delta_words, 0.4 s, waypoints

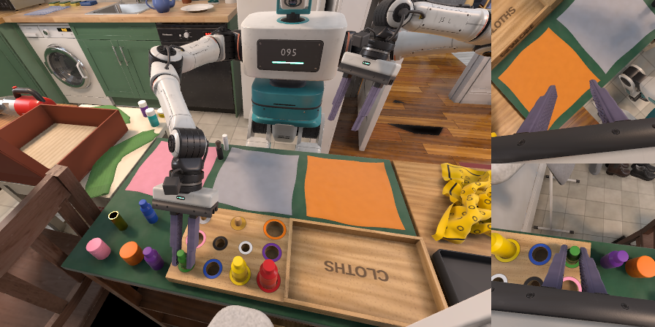R -160 497 207, -12 82 -56, -98 0 21, 22. L 260 375 537, -25 94 -23, -68 0 73, 62. Base. Camera 553, -3 70 71, 100 5 0

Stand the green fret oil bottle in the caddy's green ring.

R down 1 tipaway 0 open 15 L near 1 tipaway 0 B500500500
